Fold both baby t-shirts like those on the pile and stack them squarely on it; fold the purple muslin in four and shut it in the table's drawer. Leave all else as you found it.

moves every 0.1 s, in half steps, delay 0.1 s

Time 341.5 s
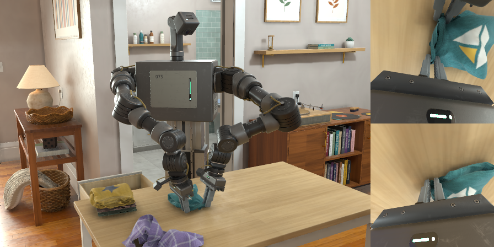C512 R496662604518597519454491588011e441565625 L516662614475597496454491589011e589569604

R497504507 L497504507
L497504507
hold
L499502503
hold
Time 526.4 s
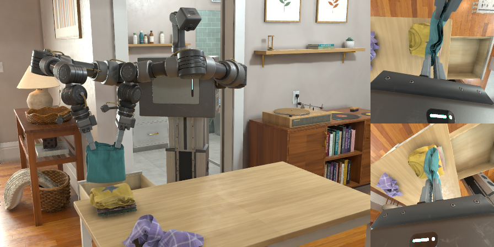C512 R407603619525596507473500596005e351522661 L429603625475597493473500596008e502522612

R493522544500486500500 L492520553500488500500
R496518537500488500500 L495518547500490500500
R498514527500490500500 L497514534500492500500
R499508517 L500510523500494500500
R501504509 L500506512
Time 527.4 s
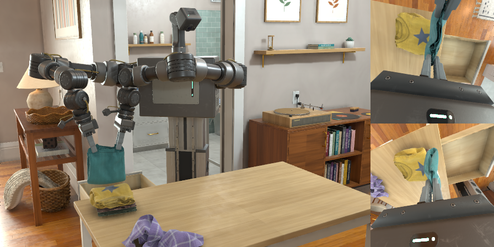C512 R405609630524597510462500593005e347525666 L427609639476597490462500593008e494526617

L502498499
hold
hold
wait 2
R500500500 L500500500
R500504500 L500502500
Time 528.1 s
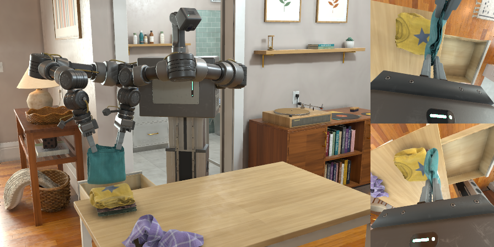C512 R405609630524597510462500593005e347525666 L427609639476597490462500593008e494526617

R500508500 L500508500
R500516500500498500500 L500516500
R500522500e501506495 L500524500
R500528500 L500528500
R502526499 L500526500
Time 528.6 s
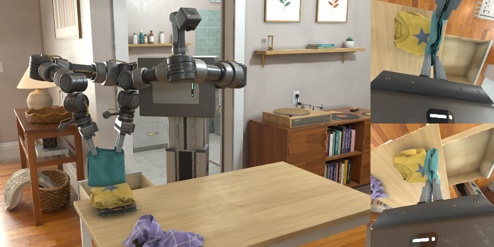C512 R405612630524597510462500592005e347527665 L427612639476597490462500593008e493528617

R501522497503500501500 L502522499504500502500
R503514493507500503500 L502514496507500503500
R506510487509500504500 L506510487509500504500
R511506479510498506500 L510506478512500504500
R513506471512498504500 L513506471513500506500
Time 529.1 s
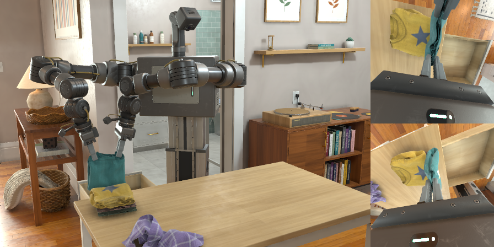C512 R406617629522596514462495592005e350529661 L427617638474596494462495593008e495532615

R514504468513500506500 L514506468513500506500
R514506468513500506500 L514506468512500504500
R511506472510500506500 L512506470512500504500
R511510475509500504500 L510508473512500504500
R509510476509500504500 L509510476512500504500
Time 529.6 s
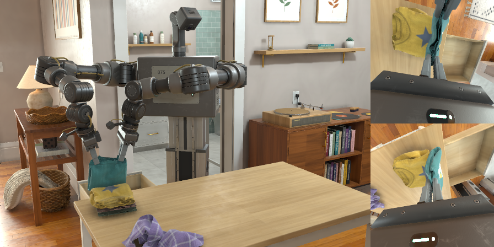C512 R409618621518595524462484591005e359529650 L431618630470595505463484591008e506536607

R509514476512500504500e542498461 L510512478509500504500
R510514478512500504500e545496462 L510514478509500504500
R512516477510500506500e546496463 L510516478509500504500
R510516478509498504500e545500466 L510516478509498504500
R508516479509500504500e546502468 L509518480509500504500
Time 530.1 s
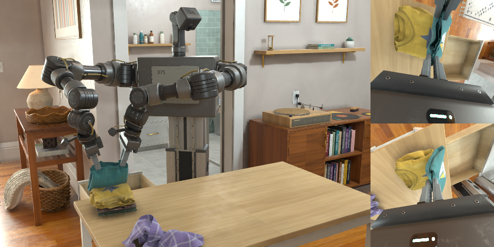C512 R411622615515593532463475589005e370529641 L433622624467594513464475590008e513541603

R508516482509500504500 L508516479509500504500
R508518482508500505500 L508520482509500504500
R508520482508500505500 L508520482508500505500
R508522482507500503500 L508522482507500503500
R509524483507500503500 L508522482507500503500
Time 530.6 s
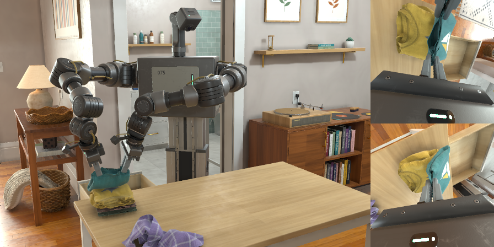C512 R413627611512591539464467587005e381531634 L435627620464591519465467588008e519547601

R507524484507500503500 L507524484508500502500
R505524485509500504500 L507524484508500502500
R505524485 L505524485507500503500
R506524487507498503500 L506524487507500503500
R506526490507500503500 L504524488e505516501
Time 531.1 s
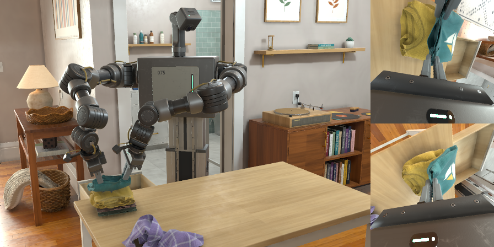C512 R415632607510589544465462585005e392537628 L436633615462589525465461585008e522552601

R504526488 L504526488504500502500e503514501
R504528488504500502500 L506528490504500502500e503514501
R506528490504500502500 L506528490504498502500
R505526492504500502500 L505524492504498502500
R503522493 L503522493503500501500
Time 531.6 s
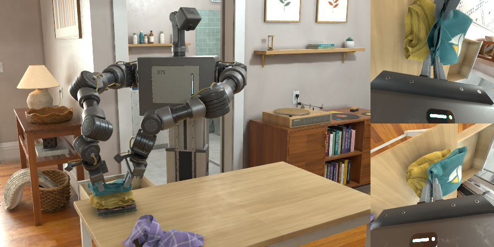C512 R416640604508587548466457584005e404545624 L438640613460587528466457584008e523557601

R502516496503498501500 L502516496503500501500
R499510498 L499510498
R500504500
L500502500
hold
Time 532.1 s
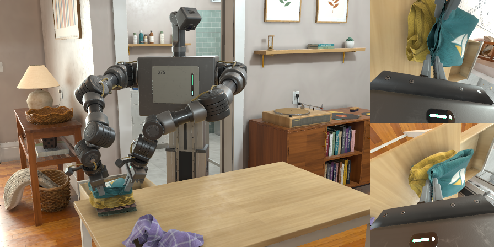C512 R416642603508587549465456583005e408548624 L438642612460587529466456583008e523559601

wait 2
R501500497500502500500 L501500497
R503500493 L503500493499502498500
R504500491497502499500 L504500491
R504500491 L504500491497502499500
hold
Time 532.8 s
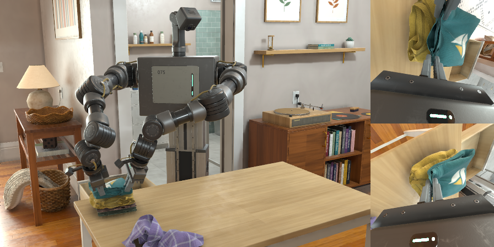C512 R417642602508587548466457584005e409548624 L438642611461587529466457584008e522559602

hold
hold
R503496498497500499510 L502496496497498499507
R503492493496500498523 L505492492496498498520
R504490491493500497500 L506490490493498497500
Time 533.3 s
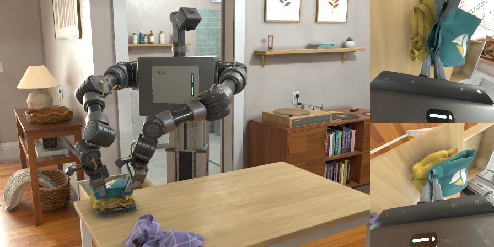C512 R417642601509588546466459585009e407547624 L439642609461588527466459584024e523558601

R505492492495500499522 L504490491493500497507
R505494492495500499500 L502494492495500499500
R505496492495500499500 L503494493496500498500
R505496492495500496500 L505496492495500499500
R505496492495500496505 L502496492493500497505
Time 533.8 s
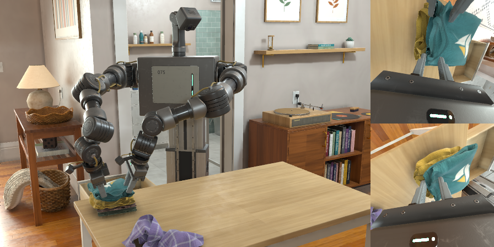C512 R418640599510590543465463586031e405546624 L440640607463590523465463586031e523556601

R503496493493500497500 L502496492493500497500
R503496493495500499500 L502496492493500497500
R502498492495500499500 L505498492495500499500
R505498492495500499500 L503500493495500499500
hold
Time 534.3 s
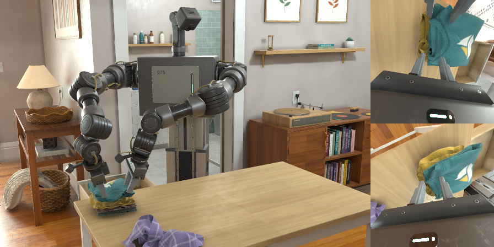C512 R419640597512591539464468588036e402544625 L440639606464592519464468588036e522554601

R502498499497500499503 L499500498499500498503
hold
hold
R500500500
hold
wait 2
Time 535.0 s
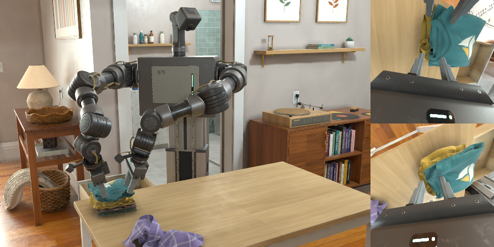C512 R419639597513592537464469588039e400544625 L440639605465592518464469588039e522553601

R501500497 L502500499498500501500
R501500495497500499500 L503500493496500500500
R506502487493500497500 L506500487492500498500
R507502480490500494500 L509500480490500494500
R508504474487500494500 L509502476487500494500
R510502471484500493500 L510502471485500495500
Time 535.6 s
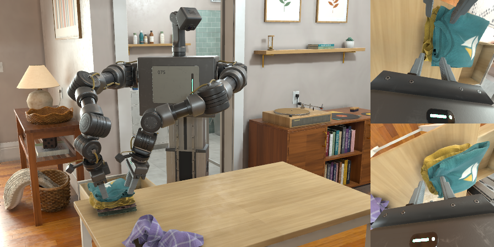C512 R420640594514593534464473589039e399544625 L442640603466593514463474589039e522552601

R515502466484500493500 L513504467483500494500
R516502465484500493500 L516502465483500494500
R514500468485500495500 L515498470485500495500
R508492474485500495500 L512492477487500494500
R502476480486500497500 L511478484488500496500e496468498
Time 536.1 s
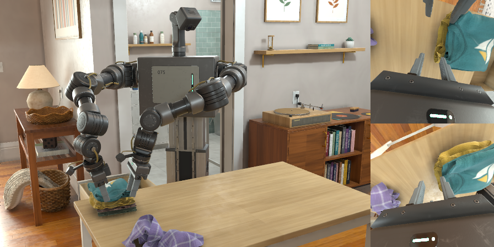C512 R423640586520596521462488592039e396544627 L445640594471596500462488592039e521549601

R498462485488500496500 L510462489488500496500e498458497
R499456491491500496500 L508456493491500496500
R500456496 L503458498
R498460501497500499500 L501460502497500499500
R498462504 L500462504
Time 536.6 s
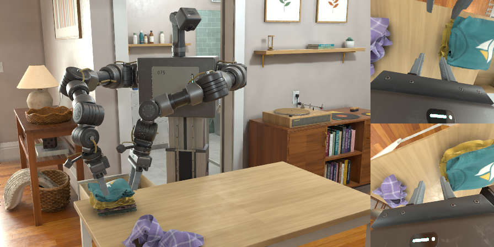C512 R423632583523597513462496593039e390539629 L447632592474596493462496592039e521542600

R496464509499500498500 L498464508499500498500
R494462510 L496464512499500498500
R494464513499500498500 L493462516
R494464517497500499500 L492464518497500499500
R493464523 L492464521
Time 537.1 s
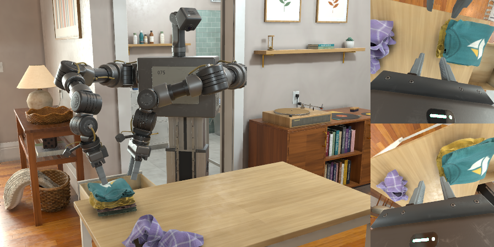C512 R422623585523596512462498593039e385533631 L446623594475596492462498593039e521535600

R492464526 L493464523
R491468524e470474520 L491468524499500498500
R491472524499500498500e475474520 L490474522
R495480519e477484516 L492480518
R497488514e486490511 L496488512
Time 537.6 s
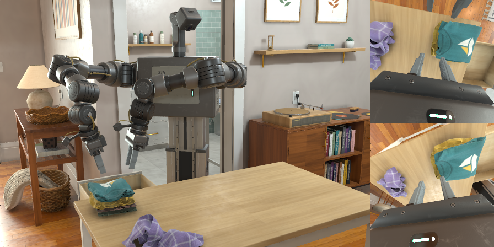C512 R420615590524597510462499593039e378526636 L444615600476597490462500593039e518530602

R499494505e495498503 L497494507
Re498500501
hold
hold
hold
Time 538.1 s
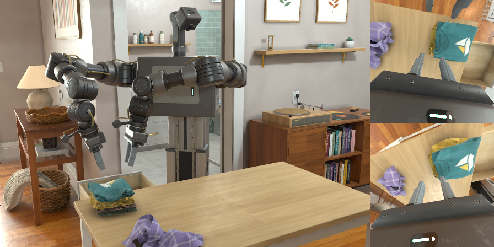C512 R420613592524597510462500593039e376525637 L443613601476597491462499593039e518529602

R501500497498496501500 L504498500499502498500
R505500492497494502500 L507498500
R509500483491488505500 L514496501499504498500
R513502476487484505500 L521494499501504497500
R517502469484478507500 L528494500502506496500
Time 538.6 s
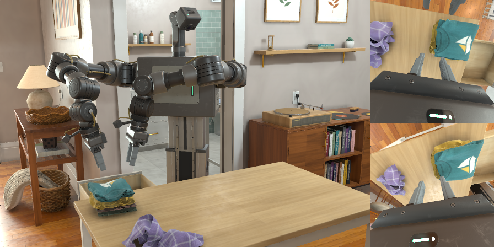C512 R421614590522597508457502590039e377525636 L445613602477597490464500593039e518528602

R519504465482474509500 L531494500501508495500
R520506463483474510500 L532494499501508495500e519484496
R521508462482474509500 L532494499501508495500
R521508464482474509500 L532496499501508495500
R521510464480474510497 L534496498501508495500
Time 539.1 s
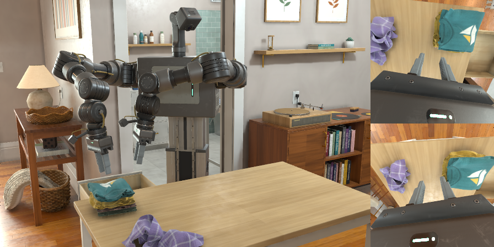C512 R425615581514599497438511578039e384524633 L452611602480598493470500595039e523525601

R521512464480474510500 L535496500501508495500
R521512464480474510500 L538498501501508495500
R521512464480474510500 L537498499501506495500
R521512464480474510500 L537500499501508495500
R520512467483472510500 L537498499501508495500
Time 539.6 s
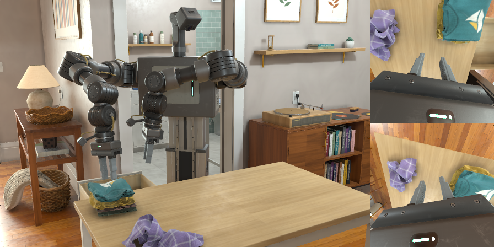C512 R431618572509598484422517560036e391524630 L461611601484599495476501597039e529524599

R522514466483472510500e529500490 L537500499501508495500
R523518468483472510500 L537500499502508496500
R522520466483474510500 L538500501501508497500
R523526468484472512500 L539500500501508497500e532490495
R521530469484472512500 L538502498501508497500e530490496
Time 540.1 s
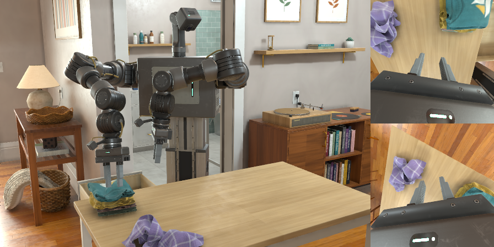C512 R436622564505596471409516537036e398526627 L470611601487599497483501599039e535523598

R522536471486472511500 L538502498501508497500
R523538468486474511500e524536490 L541504499501508497500
R523542468486472511500e520548490 L541504499501508497500
R524544470484472512500e516554493 L543506498501508497500
R522546471484472512500e515558494 L543504498501508497500
